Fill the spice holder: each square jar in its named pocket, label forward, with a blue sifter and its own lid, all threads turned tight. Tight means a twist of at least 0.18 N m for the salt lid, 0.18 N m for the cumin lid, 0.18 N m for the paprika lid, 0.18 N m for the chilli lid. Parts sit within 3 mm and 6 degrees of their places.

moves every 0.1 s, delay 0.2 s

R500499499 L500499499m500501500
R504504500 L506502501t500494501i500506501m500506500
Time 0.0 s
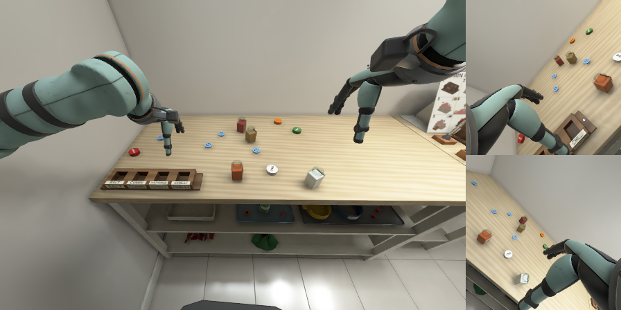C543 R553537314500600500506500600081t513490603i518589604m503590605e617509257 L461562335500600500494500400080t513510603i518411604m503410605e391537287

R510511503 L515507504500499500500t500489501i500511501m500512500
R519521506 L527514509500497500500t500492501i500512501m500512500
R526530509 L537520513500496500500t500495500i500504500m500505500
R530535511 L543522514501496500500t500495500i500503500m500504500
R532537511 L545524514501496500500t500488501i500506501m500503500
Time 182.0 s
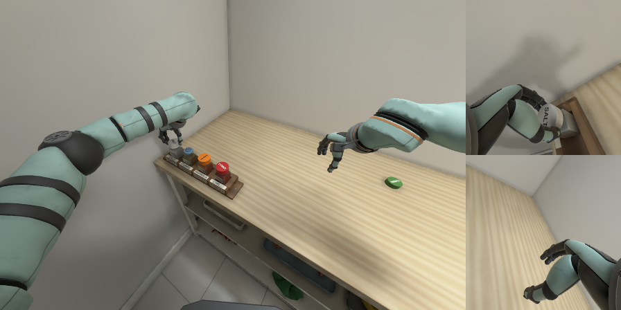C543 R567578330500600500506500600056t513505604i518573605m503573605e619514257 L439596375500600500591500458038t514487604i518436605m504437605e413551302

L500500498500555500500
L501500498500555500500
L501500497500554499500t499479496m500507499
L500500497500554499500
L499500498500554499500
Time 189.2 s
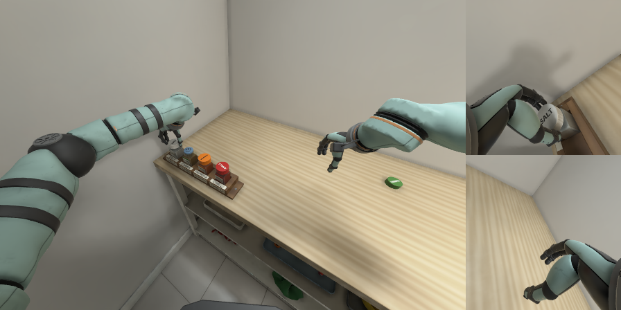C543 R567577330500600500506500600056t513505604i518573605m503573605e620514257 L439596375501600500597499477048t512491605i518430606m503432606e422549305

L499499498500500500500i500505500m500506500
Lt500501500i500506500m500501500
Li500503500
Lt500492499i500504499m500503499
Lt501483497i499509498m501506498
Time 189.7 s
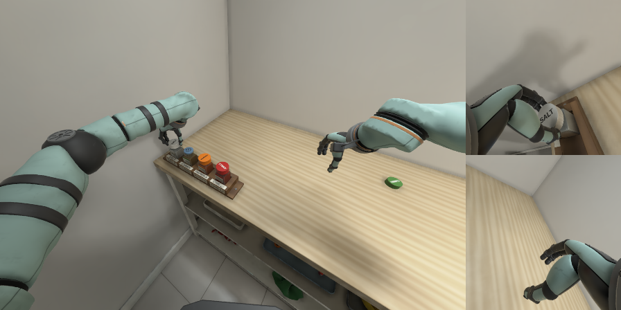C543 R567577330500600500506500600056t513505604i518573605m503573605e620514257 L439596375500600500598500481042t513490605i518435606m503436606e423549306

L500499498500503500500t502477496i499513497m501508498
L500499499500523500500t501486498i499509499m500506499
L500499499500544500500
L500499498500552500500t500485497i500511498m500507498
L500499498500551500500t500483497i500513498m501508498
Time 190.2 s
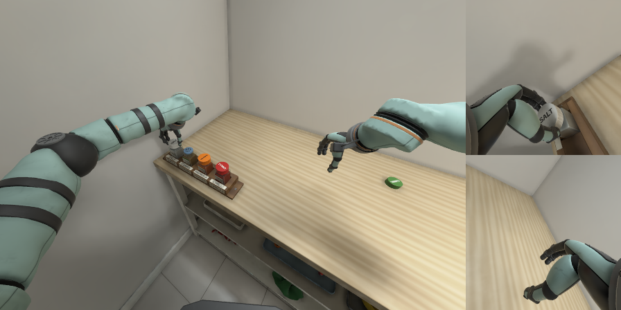C543 R567577330500600500506500600056t513505604i518573605m503573605e620514257 L439596375500600500586500448039t513487604i517435606m503437606e413551302

L501499499500539500500t500481496i500514497
L501499499500525499500e484501490
L501498498500519499500
L501498498500518499500t501484497i499511498m501507498
L501498499500518499500t501487498i499509498m501506498
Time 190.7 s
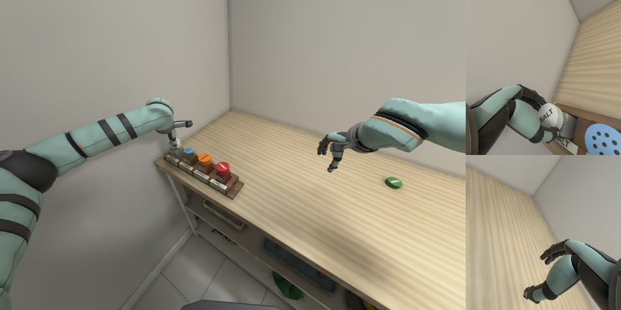C543 R567577330500600500506500600056t513505604i518573605m503573605e620514257 L440596375499600500535500406038t513487604i518436605m503437605e400553295

L500499498500520500500
L501499498500533500500m500505499
L501499498499544499500t500486498
L500499498500537499500t500484498i500510499m500506499
L500499499501524499500t500482497i500511498m501507499
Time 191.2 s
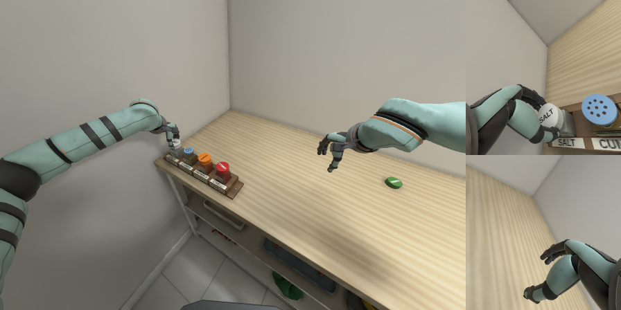C543 R567577330500600500506500600056t513505604i518573605m503573605e620514257 L440596375500600500480499402039t513488604i518436605m503437605e394555290

L500499499500519500500t501480496i499513498m501508498
L500499498500518500500
L500499498500518500500t501487498i499509499m500506499
L500499498500516500500t500490499i500507499m500504499
L500499498500510500500t500497500i500502500m500502500
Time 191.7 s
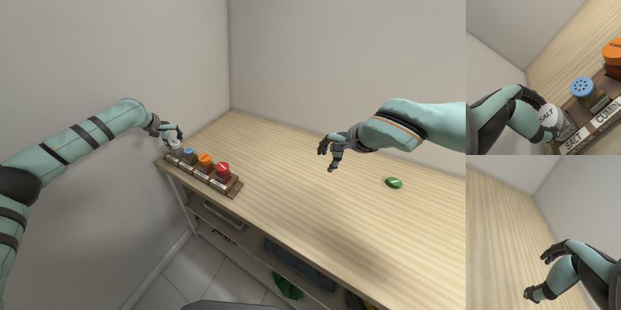C543 R567577330500600500506500600056t513505604i518573605m503573605e620514257 L440596375500600500443500418038t513487604i518436605m503437605e394558290

Lt500501500i500500499m501500500
Lt500501500i500499500m500499500
Lt500502500i500498500m500498500
Lt500502500i500498500m500498500
Lt500505500i500495500m500493500
Li500495500m501491500
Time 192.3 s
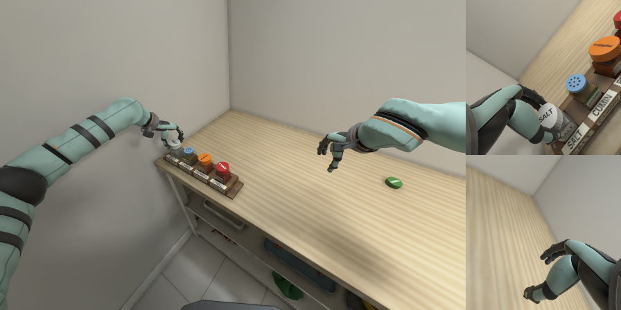C543 R567577330500600500506500600056t513505604i518573605m503573605e620514257 L440596374500600500436500423044t512490604i518433605m503434606e395559291

Lt500503500
Lm500497500
L500498499500499500500m500501500
L500498499500494500500
L500498499500487500500
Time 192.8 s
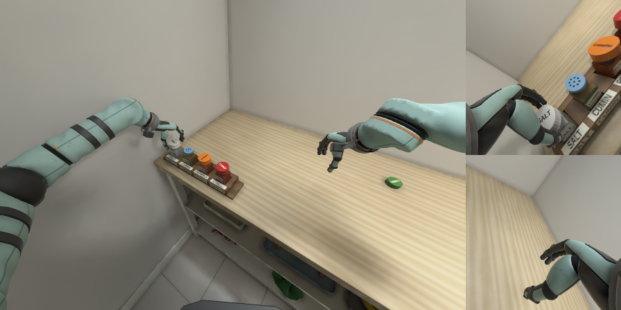C543 R567577330500600500506500600056t513505604i518573605m503573605e620514257 L440596374500600500436500423054t512494604i518428605m503426606e395559291

L501498499500471500500
L500498499500456500500
L500498499500451500500
L500498500500450500500
L500499500500449500500
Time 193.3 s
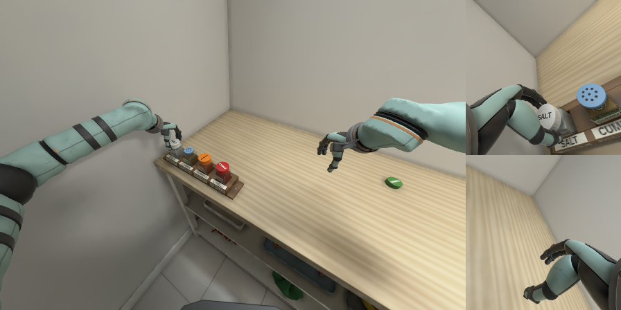C543 R567577330500600500506500600056t513505604i518573605m503573605e620514257 L440597375500600499493499400054t512494604i518428605m504428606e395554291

L500499499500448501500
L500498499500448501500
L500498499500449501500t500497500i500503500m500503500
L500498498499449501500t500495500i500505500m500505500e547491520
L500497497499453501500t500495500m500505500
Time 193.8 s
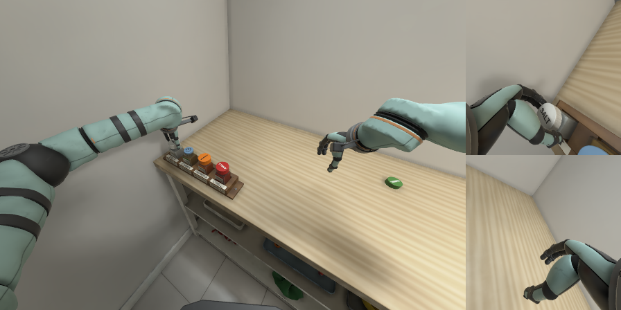C543 R567577330500600500506500600056t513505604i518573605m503573605e620514257 L439597375501600500580499440053t512494604i518428605m504428606e411551301

L500497497500471501500t500495500i500505500m500505500
L500498498500490501500t500495500i500505500m500506500
Li499500500m500506500
Lt500501500m500503500
Lt501493499i500505499m500502499
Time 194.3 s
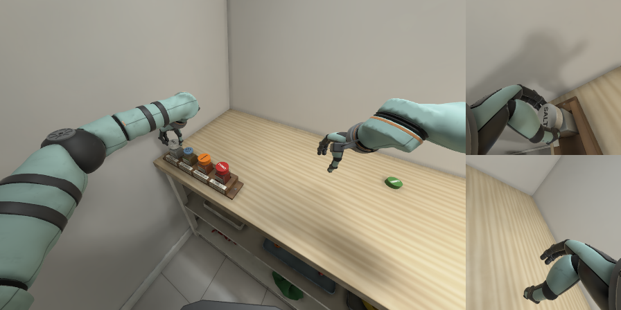C543 R567577330500600500506500600056t513505604i518573605m503573605e620514257 L439596375500600501598500481041t512489605i518434606m504435606e423548306

Lt501484497i500511498m500504498
Lt501478496i500514498m500506498
Lm500507498
L500498498500504500500t501479496i499514498m500508498
L500499498500523500500i499515497
L500499498500543500500
L499499497500552499500
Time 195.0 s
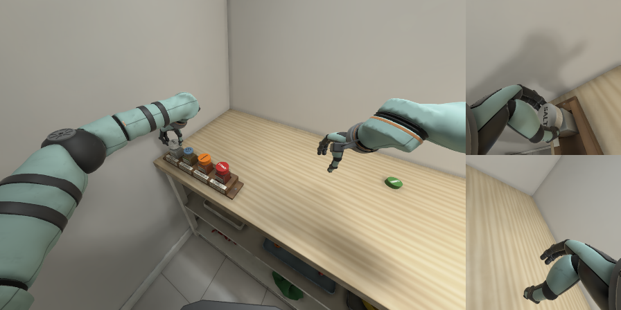C543 R567577330500600500506500600056t513505604i518573605m503573605e620514257 L439596375500600500596500473038t513486604i518435605m503436605e419549304

L499499497500554499500
L500499498500554500500
L501499498500554500500
L500499498500555499500
L500499498500554499500
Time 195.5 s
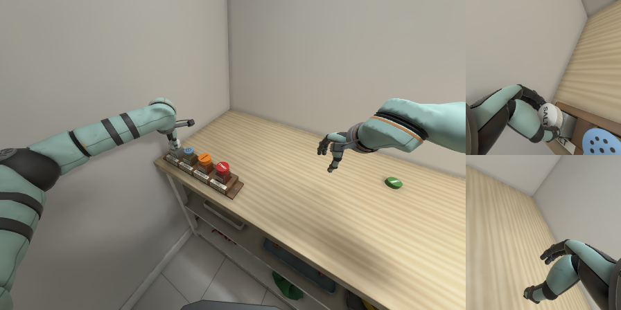C543 R567577330500600500506500600056t513505604i518573605m503573605e620514257 L440597375499600500531500405038t513486604i518435605m503436605e398554293

L499499498500554499500
L499499498500550499500t500485497i500511498m501506498
L500499498501531499500t500495500i500504500m500502500
Lt500501500i500499500m500499500
Lt500501500i500498500m500499500
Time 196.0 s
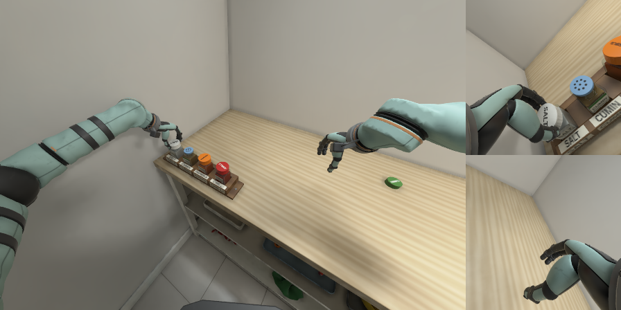C543 R567577330500600500506500600056t513505604i518573605m503573605e620514257 L440597374500600500439500421038t513487604i518435605m503436605e395558290

L500499498499500500500t500501500i500498500m500498500
Lt500502500i500498500m500498500
Lt500505500i500495500m500494500
Lt500506500i500494500m501492500
L500498499t500504500i500497500m501493500
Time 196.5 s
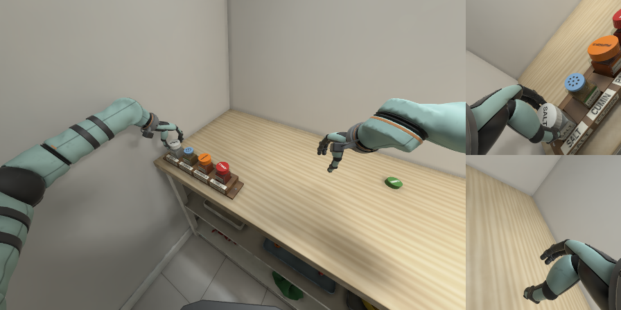C543 R567577330500600500506500600056t513505604i518573605m503573605e620514257 L440597374500600500436500423044t513489605i518432605m503433605e395559290

Lm501497500
L500498499500499500500m500501500
L500498499500495500500
L500498499501487500500
L501498499500471500500
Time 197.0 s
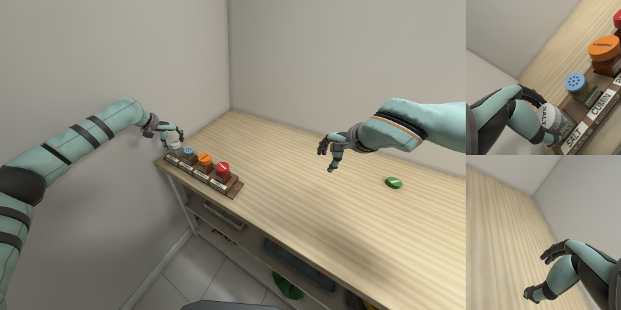C543 R567577330500600500506500600056t513505604i518573605m503573605e620514257 L440597374500600500437500422054t513494605i518428605m503426605e395558290

L500498499500457500500
L500499499500452500500
L501498499500451500500
L501498500500451500500
L500498500500450500500
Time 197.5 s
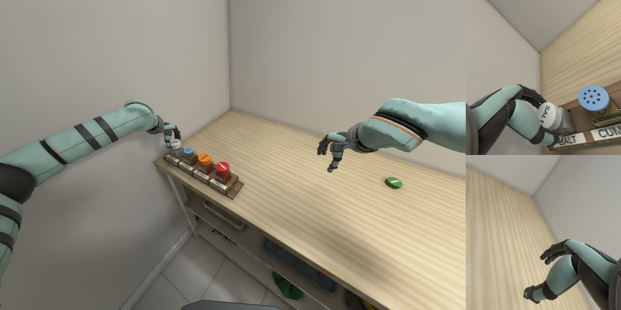C543 R567577330500600500506500600056t513505604i518573605m503573605e620514257 L440597374500600499502499400054t513494605i518428605m503427605e396553292

L499498499500450501500
L499498499500450501500t500497500i500502500m500503500e540491522
L500498499500450501500t500495500i500505500m500505500
L500498499499454502500m500505500
L500498498499472501500t500496500i500505500m500505500
